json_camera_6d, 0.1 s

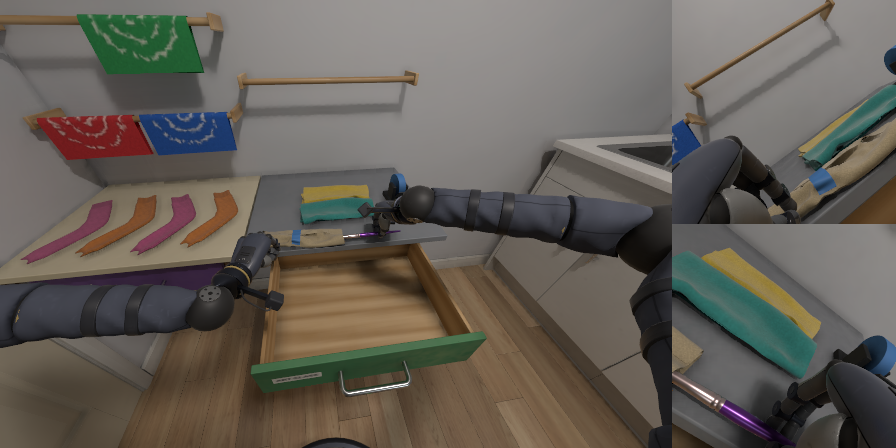R 127 23 654, -5 70 72, -12 -72 69, 6, tips 15 36 124, 24 57 126, 6 57 126, -10 43 56, -22 42 51. L -155 71 579, 15 17 97, -10 98 -15, 0, tips 15 -43 124, 17 -54 126, 6 -43 69, -10 -41 61, -21 -40 55. Base. Head 0 39. Camera 1257, 0 -78 -63
{"right": {"position": [0.127, 0.023, 0.654], "rotation": [-0.992, 0.053, -0.116, -0.119, -0.715, 0.689], "gripper": 0.006, "thumb": [0.015, 0.036, 0.124], "index": [0.024, 0.057, 0.126], "middle": [0.006, 0.057, 0.126], "ring": [-0.010, 0.043, 0.056], "little": [-0.022, 0.042, 0.051]}, "left": {"position": [-0.155, 0.071, 0.579], "rotation": [0.983, 0.073, -0.169, -0.100, 0.983, -0.154], "gripper": 0.000, "thumb": [0.015, -0.043, 0.124], "index": [0.017, -0.054, 0.126], "middle": [0.006, -0.043, 0.069], "ring": [-0.010, -0.041, 0.061], "little": [-0.021, -0.040, 0.055]}, "base": [0.000, 0.000, 0.000], "head": [-0.001, 0.681]}

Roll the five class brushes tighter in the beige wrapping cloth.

{"right": {"position": [0.127, 0.020, 0.658], "rotation": [-0.992, 0.053, -0.116, -0.119, -0.716, 0.688], "gripper": 0.000, "thumb": [0.016, 0.049, 0.121], "index": [0.023, 0.051, 0.124], "middle": [0.006, 0.051, 0.123], "ring": [-0.010, 0.043, 0.056], "little": [-0.022, 0.042, 0.051]}, "left": {"position": [-0.155, 0.070, 0.578], "rotation": [0.983, 0.074, -0.169, -0.100, 0.983, -0.154], "gripper": 0.000, "thumb": [0.015, -0.046, 0.122], "index": [0.017, -0.051, 0.125], "middle": [0.006, -0.043, 0.069], "ring": [-0.010, -0.041, 0.061], "little": [-0.021, -0.040, 0.056]}, "base": [0.000, 0.000, 0.000], "head": [-0.002, 0.681]}
